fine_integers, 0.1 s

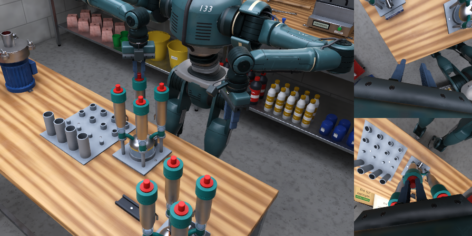R 344 -61 320, 1 0 -100, -69 73 0, 14. L 356 322 306, 0 0 -100, -62 -79 0, 38. Base. Camera 1140 658 949, -65 -45 -61, -59 81 4
34395,-6097,31960,-11601,29114,-25,1402,35649,32244,30635,-29684,10255,-2,3794,0,0,0

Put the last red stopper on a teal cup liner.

34405,-6085,31960,-11614,29147,-149,2602,35665,32240,30631,-29682,10255,-1,3794,-3,-2,0
